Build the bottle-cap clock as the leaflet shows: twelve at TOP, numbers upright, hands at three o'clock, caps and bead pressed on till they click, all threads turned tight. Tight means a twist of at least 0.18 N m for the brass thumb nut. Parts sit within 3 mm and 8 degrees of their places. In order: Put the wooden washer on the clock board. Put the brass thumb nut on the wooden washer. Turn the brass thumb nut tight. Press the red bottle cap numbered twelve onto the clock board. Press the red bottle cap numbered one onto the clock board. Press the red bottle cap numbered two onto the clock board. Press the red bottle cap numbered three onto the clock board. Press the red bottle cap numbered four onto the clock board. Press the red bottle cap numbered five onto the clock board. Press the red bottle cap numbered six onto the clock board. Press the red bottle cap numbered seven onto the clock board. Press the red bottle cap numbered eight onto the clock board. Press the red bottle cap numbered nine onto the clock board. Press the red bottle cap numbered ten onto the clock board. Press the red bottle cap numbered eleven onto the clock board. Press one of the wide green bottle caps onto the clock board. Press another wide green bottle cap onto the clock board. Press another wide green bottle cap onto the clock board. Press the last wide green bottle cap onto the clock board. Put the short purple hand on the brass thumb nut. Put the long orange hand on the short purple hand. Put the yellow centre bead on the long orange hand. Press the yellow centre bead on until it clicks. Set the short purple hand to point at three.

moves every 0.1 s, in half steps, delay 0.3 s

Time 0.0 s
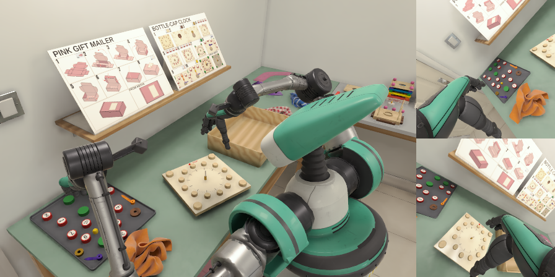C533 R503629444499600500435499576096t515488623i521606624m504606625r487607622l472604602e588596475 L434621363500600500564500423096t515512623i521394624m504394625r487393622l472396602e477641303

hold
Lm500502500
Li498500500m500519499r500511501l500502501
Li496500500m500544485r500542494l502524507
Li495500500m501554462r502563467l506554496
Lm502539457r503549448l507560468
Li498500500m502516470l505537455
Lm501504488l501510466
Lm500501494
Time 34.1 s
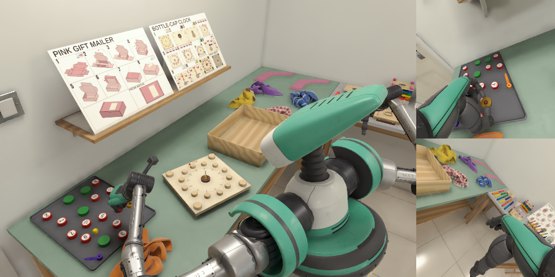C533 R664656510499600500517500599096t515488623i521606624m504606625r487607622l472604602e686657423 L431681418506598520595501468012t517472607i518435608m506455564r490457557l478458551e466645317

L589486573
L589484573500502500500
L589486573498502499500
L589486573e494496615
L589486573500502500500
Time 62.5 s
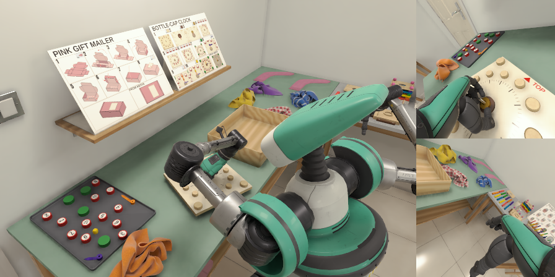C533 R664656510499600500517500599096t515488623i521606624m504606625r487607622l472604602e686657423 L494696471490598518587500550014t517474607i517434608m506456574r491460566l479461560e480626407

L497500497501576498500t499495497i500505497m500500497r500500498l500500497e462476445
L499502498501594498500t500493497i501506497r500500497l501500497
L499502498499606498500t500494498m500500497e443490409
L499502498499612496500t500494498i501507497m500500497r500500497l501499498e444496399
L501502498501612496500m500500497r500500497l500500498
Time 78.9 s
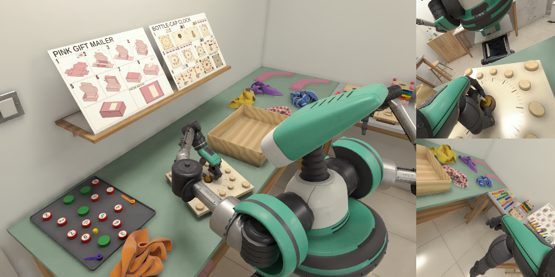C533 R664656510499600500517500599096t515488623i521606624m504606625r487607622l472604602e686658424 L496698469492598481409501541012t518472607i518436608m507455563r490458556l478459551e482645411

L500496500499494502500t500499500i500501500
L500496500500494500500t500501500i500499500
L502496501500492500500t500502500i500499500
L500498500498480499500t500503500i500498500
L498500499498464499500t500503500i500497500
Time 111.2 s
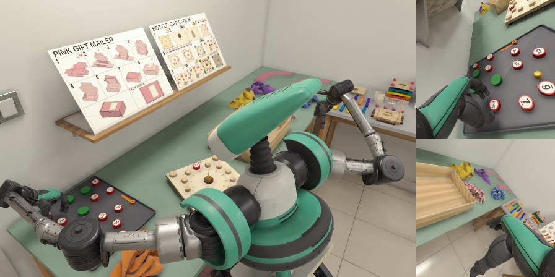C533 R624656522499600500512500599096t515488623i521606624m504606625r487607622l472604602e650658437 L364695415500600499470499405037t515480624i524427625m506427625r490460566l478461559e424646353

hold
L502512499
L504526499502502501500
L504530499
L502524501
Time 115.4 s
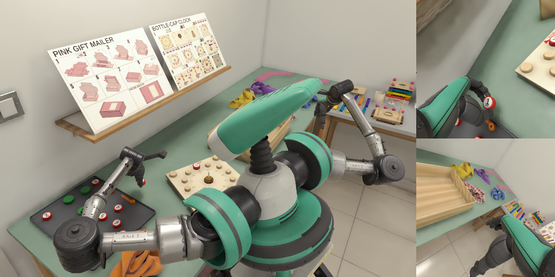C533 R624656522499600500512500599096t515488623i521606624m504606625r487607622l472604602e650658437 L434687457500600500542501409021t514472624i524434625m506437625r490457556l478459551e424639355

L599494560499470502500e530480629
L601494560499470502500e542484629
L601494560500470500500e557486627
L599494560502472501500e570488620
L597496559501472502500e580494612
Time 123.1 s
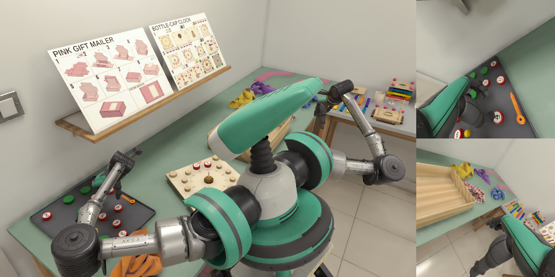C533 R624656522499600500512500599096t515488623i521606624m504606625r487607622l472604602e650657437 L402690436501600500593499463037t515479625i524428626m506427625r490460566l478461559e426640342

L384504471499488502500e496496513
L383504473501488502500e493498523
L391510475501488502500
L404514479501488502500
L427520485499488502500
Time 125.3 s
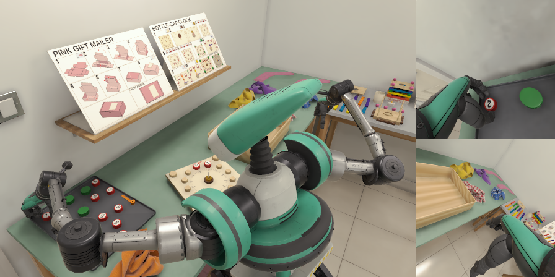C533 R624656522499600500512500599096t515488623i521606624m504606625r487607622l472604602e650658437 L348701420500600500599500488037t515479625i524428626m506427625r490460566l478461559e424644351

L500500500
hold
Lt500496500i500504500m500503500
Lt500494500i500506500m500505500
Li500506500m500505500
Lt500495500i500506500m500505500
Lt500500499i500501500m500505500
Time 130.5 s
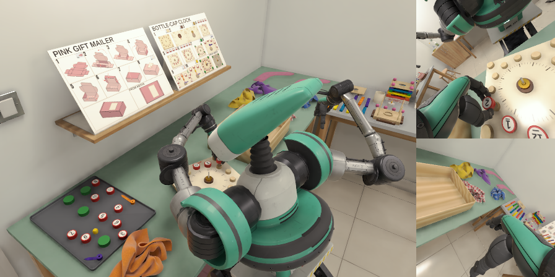C533 R624656522499600500512500599096t515488623i521606624m504606625r487607622l472604602e650658437 L508688492500600500414500551022t515472624i524435626m507435625r490457556l478458551e471644428

Lt503475492i498516495m499510497
L500498500
hold
L500500500
L500504500501498498500
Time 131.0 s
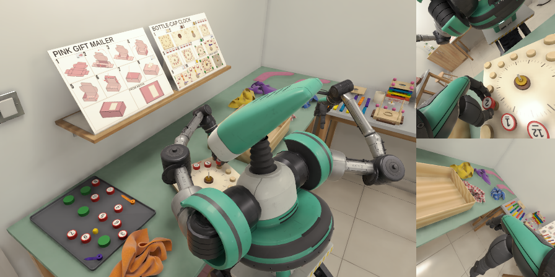C533 R624656522499600500512500599096t515488623i521606624m504606625r487607622l472604602e650658437 L508689492500600500416500554022t515472624i524435626m506436625r490457556l478458551e472644429

L499508498501496498500
L499510498498494499500
L499512498498494499500
L501512498
L500510500
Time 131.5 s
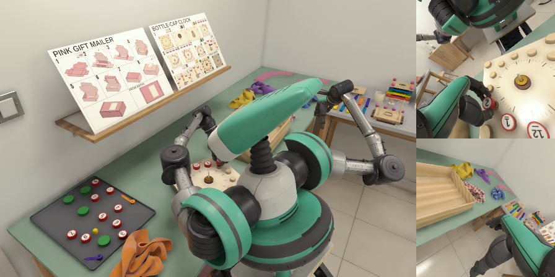C533 R624656522499600500512500599096t515488623i521606624m504606625r487607622l472604602e650658437 L508690492500600500415500553022t515473624i525435626m506436625r490457556l478458551e471645429

L500510500
L500510500
L500512500
L500512500
L500510500
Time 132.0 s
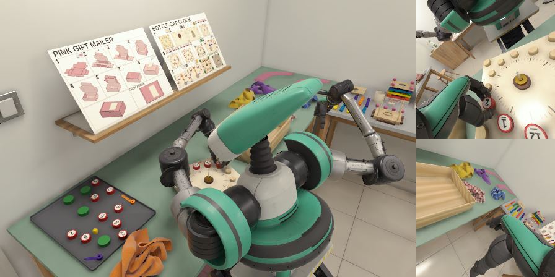C533 R624656522499600500512500599096t515488623i521606624m504606625r487607622l472604602e650658437 L507693491500600499414501551022t515473624i525435626m506436625r490457556l478458551e470646428

L500510500
L500512500e497500497
L500516500e497500497
L500520500500500500500
L499500502t503474491i497513496m500510495
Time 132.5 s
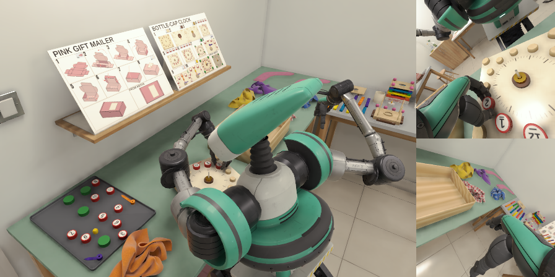C533 R624656522499600500512500599096t515488623i521606624m504606625r487607622l472604602e650658437 L508696491501600499414501551022t515473624i525435625m506436625r490457556l478458551e470647428

hold
R499500502
hold
hold
L500502500
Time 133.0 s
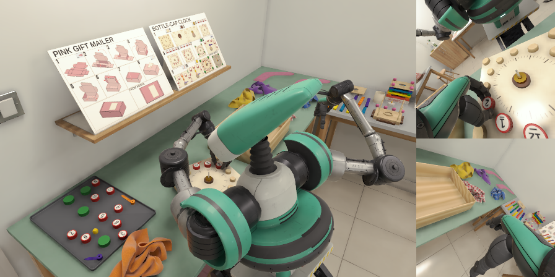C533 R624656522499600500512500599096t515488623i521606624m504606625r487607622l472604602e650658437 L508696492501600499414501551022t515473624i525435626m506436625r490457556l478458551e470647428

Lt502482495i498510497m500507497
Lt500495499i499503499m500502499
Lt500501500i500499500m500499500
Lt500501500i500499500m500499500
Lt500501500i500498500m500498500
Lt500502500i500498500m500498500
Lt500505500i500494500m500495500r500501502l500501501
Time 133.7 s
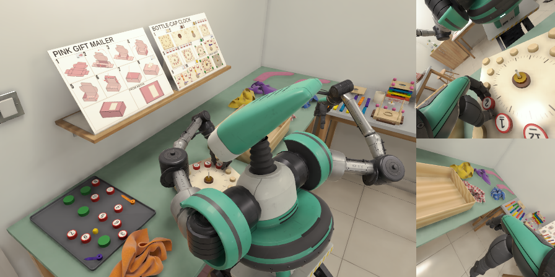C533 R624656522499600500512500599096t515488623i521606624m504606625r487607622l472604602e650658437 L508696491501600500414501551026t514475624i524434626m506435625r490457556l478458551e470647428

Lr500503503l500502504
Lt501504500i499495500r500502507l501502506
Ll500500504
L501498498r500500503l500500502
L501486498i500500499r500500502l500500502
L500476500502500501500t500495500i500502500m500501500r500501503l501501503
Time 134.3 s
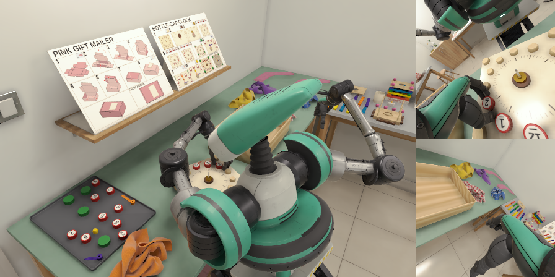C533 R624656522499600500512500599096t515488623i521606624m504606625r487607622l472604602e650658437 L508696491501600500414501551036t515479624i524427626m506429625r490459561l478460555e470647428

L499476498t501488498i500506499m500504499r500500501l501500501
L499484496t500499500i500501500m500500501r500500502l501500502
L501492498
hold
Lm500499500
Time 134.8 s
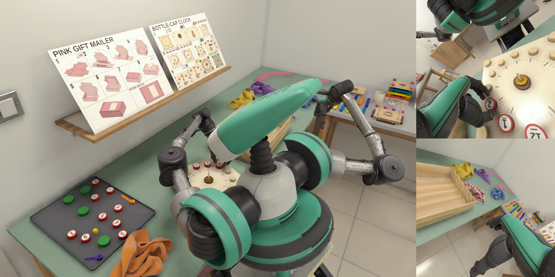C533 R624656522499600500512500599096t515488623i521606624m504606625r487607622l472604602e650658437 L507692491500600500414500551026t516472623i523430625m506431624r490460565l479461558e469645428

hold
Lt500497500i500502500m500504499
Lt500492500i500508500m500510500
Lt500488500i500511500m500512500
Lt500489500i500511500m500505500
Lt500497500i500504500m500505500
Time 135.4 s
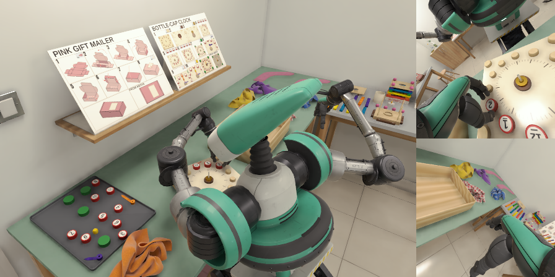C533 R624656522499600500512500599096t515488623i521606624m504606625r487607622l472604602e650658437 L508691491500600500414500551030t515476624i523430625m506431625r490460566l479461560e469645428

Lt500499500i500502500m500501500
Lt500495498i500502499m500505498r500500499l500500499
Lt500498500i500502500m500501500r500500499l500501500
Lt500495498i500502499m500503499l500500499
Lt501487495i499506498m499506497r500500497l500500498
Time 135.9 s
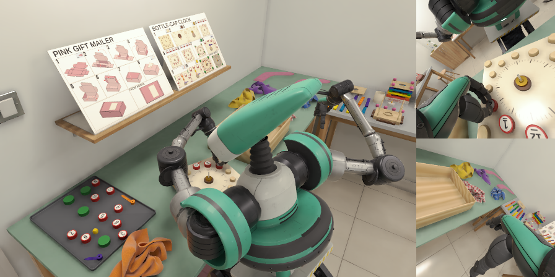C533 R624656522499600500512500599096t515488623i521606624m504606625r487607622l472604602e650658437 L508691491500600500414500551010t515466624i524441625m506441625r490460566l479461560e469645428

Lt500499500i499500500m500501500r500500501l501500500
L498504499t501495498i499502499m500503499r500500499l500500499
L498508499r500500497l501500497
L500512500t500504502i501497501m500498501r500500501l500500501
L500512500t499505502i501497501r500499500l500499500
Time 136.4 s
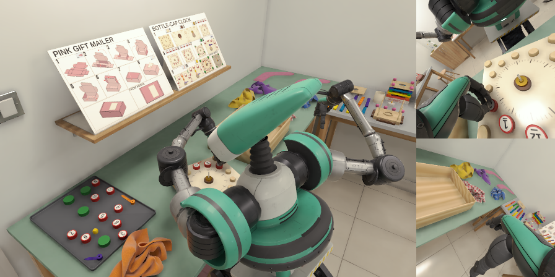C533 R624656522499600500512500599096t515488623i521606624m504606625r487607622l472604602e650658437 L508691491500600500414500551000t516458622i523444624m506446624r490460565l479461559e469645428

L500514500r500499499l500499499
L500518500t500498500i500500501m500501500
L500524500t500493498i500502500m500503499r500500497l500500498
L499500502r500500497l500500498
Ll500499498
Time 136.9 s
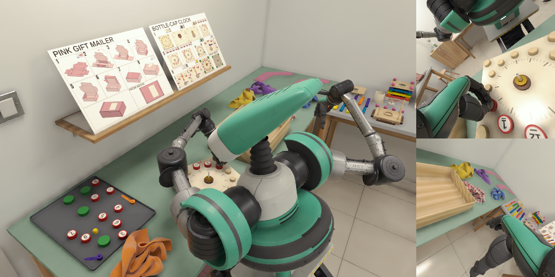C533 R624656522499600500512500599096t515488623i521606624m504606625r487607622l472604602e650658437 L508692491500600501414500551000t516457622i523445623m506446624r490459563l479460557e469646428

Li500502500r500500497l501499498
Lt500494498i499503499l501499498
Lr500499497l500499498
Ll500500498
Lt499510503i501496502m500494502r500501506l501502505
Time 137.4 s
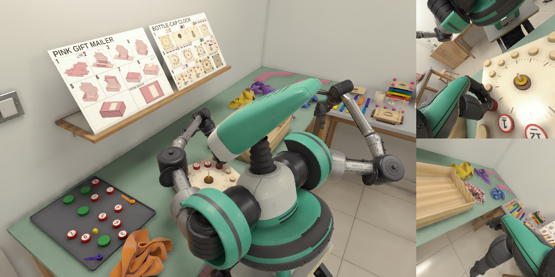C533 R624656522499600500512500599096t515488623i521606624m504606625r487607622l472604602e650658437 L508692491500600500414500551000t516455622i523446624m506448623r490459559l479459553e469646428

L500494500t499516503i501490502m500488502l501502505
L498482499499498502500t500520502i501482501m500484501e498482499
L495464495499486502500t500518500i500482500m500485500l500500502e478468490
L489448488500472500500i500490500r500500502e453466476
L472444475500452500500t500505500i500498500l500500502e418472454
L454448464498436499500i500501500r500500502e394484428
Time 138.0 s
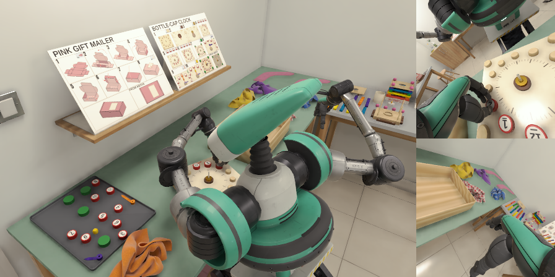C533 R624656522499600500512500599096t515488623i521606624m504606625r487607622l472604602e650658437 L507690491499600500413499549024t515472625i524433625m506434625r490460563l479461557e467642427

L440458456499428498500
L430472453501426498500
L426486454501424498500
L423496457501424498500e428488390
L422500459498426499500e444482390
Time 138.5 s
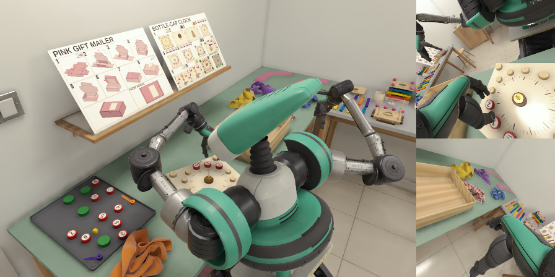C533 R624656522499600500512500599096t515488623i521606624m504606625r487607622l472604602e650658437 L498677484499600500400499506038t515480624i524427625m506427625r490460566l479461559e447638413

L422500461498426499500e457482394
L422500461500426500500e468478393
L420502460500426500500e479480400
L420500460498426499500e487484407
L422502459498426499500e495484415
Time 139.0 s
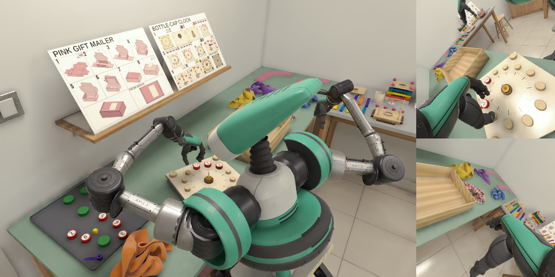C533 R624656522499600500512500599096t515488623i521606624m504606625r487607622l472604602e650658437 L475676472500600500424500435038t515480624i524427625m506427625r490460566l479461559e427633378

L425500458499426502500
L426500454499426502500
L427500450499426502500
L430502447498426499500
L435502442498426499500
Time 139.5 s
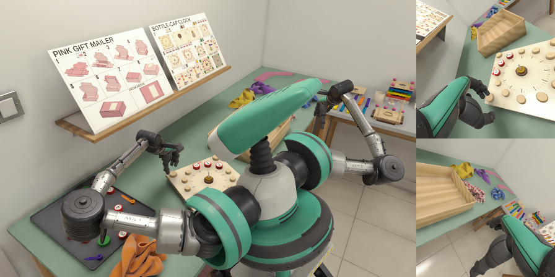C533 R624656522499600500512500599096t515488623i521606624m504606625r487607622l472604602e650658437 L455676461500600500483500401038t515480624i524427625m506427625r490460566l479461559e426630355

L439500437498426501500
L445500432497426503500e512500458
L452500428497426503500e511500462
L460500422498426501500e510506463
L465502419496424501500e508508473
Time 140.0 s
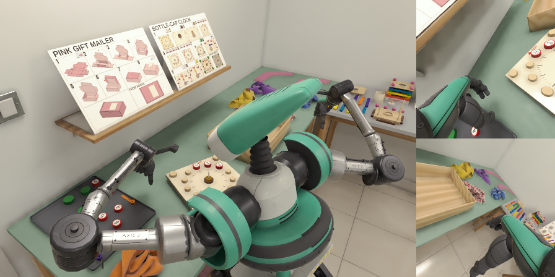C533 R624656522499600500512500599096t515488623i521606624m504606625r487607622l472604602e650658437 L438676447501600501544501410038t515480624i524427625m506427625r490460566l479461559e427632342

L470502416496424501500e509504477
L474504416496426501500
L478514417496426501500
L484530418496424501500e505506489
L487548428496424501500
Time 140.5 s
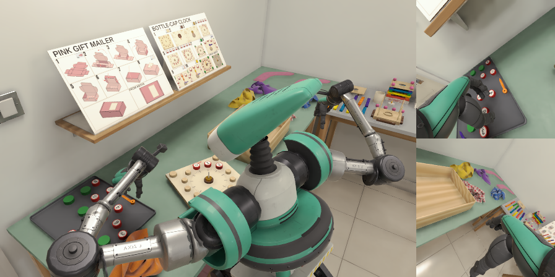C533 R624656522499600500512500599096t515488623i521606624m504606625r487607622l472604602e650658437 L428677426500600501591501459038t515480624i524427625m506427625r490460566l479461559e430633332

L490558441496424501500
L495562459496428499500
L496554476496432499500
L499540489496444499500e482492547
L499524498498460501500
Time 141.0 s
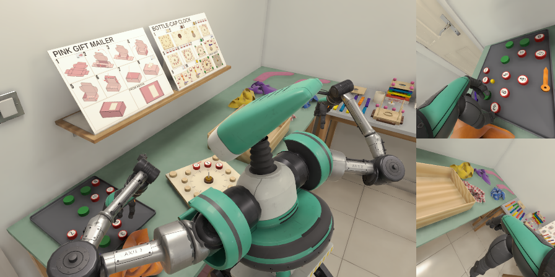C533 R624656522499600500512500599096t515488623i521606624m504606625r487607622l472604602e650658437 L424686406499600501596500526038t515480624i524427625m506427625r490460566l479461559e431636329

L500510500498476501500
L501506498498488499500
L500502500501494498500
L500500500
L500500500500500500500
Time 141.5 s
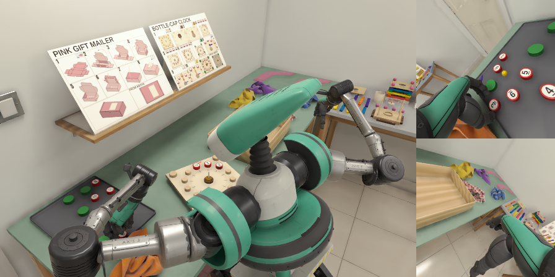C533 R624656522499600500512500599096t515488623i521606624m504606625r487607622l472604602e650658437 L424696403499600500576501565038t515480624i524427625m506427625r490460566l479461559e428636339

hold
hold
L497504503500502500500
L494508507
L495514505
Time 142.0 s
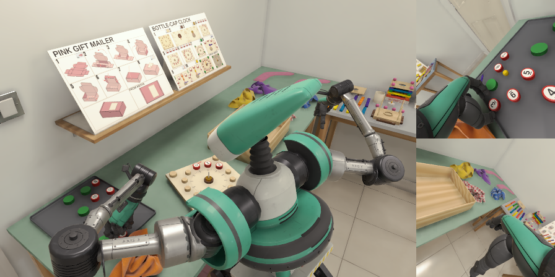C533 R624656522499600500512500599096t515488623i521606624m504606625r487607622l472604602e650658437 L424696403500600500574500567038t515480624i524427625m506427625r490460566l479461559e428636339

L498516501
L500516500
L500516500
L500512500
L500508500
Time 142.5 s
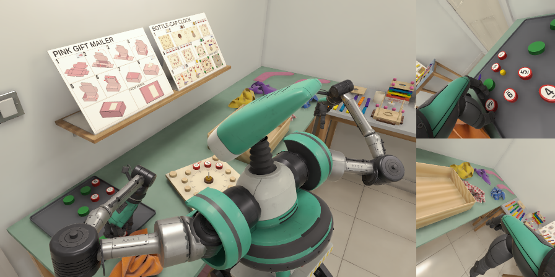C533 R624656522499600500512500599096t515488623i521606624m504606625r487607622l472604602e650658437 L423699404500600500574500567038t515480624i524427625m506427625r490460566l479461559e427637340

hold
hold
hold
Lt500495500i500505500m500504500
hold
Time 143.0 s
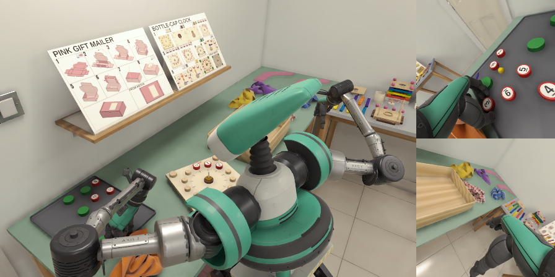C533 R624656522499600500512500599096t515488623i521606624m504606625r487607622l472604602e650658437 L423702404500600500574500567038t515480624i524427625m506427625r490460566l479461559e427637341

Lt500495500i500505500m500504500
Lt500496500i500505500m500504500
Lt500496500i500505500m500504500
Lt500501500i500500499m500504500
Lt500495499i500502500m500501500
Lt501484496i499507498m500505498r500500498l500500499
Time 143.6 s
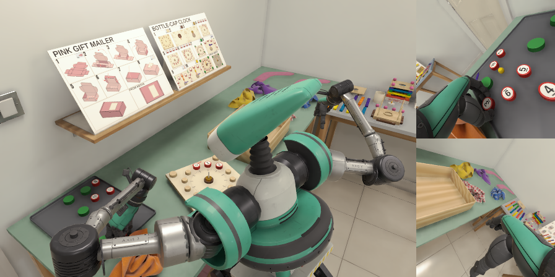C533 R624656522499600500512500599096t515488623i521606624m504606625r487607622l472604602e650658437 L423702404500600500574500567027t515474625i524433626m506432625r490460566l479461559e427637341

Lt502475492i498512497m500508496r500500497l500500497
Lt502482495i498510497m500508497
L500494500m500509497r500500497l501500498
L500484500t502483495i499511497r500500497l501499498
L500468500500510500500l501499498
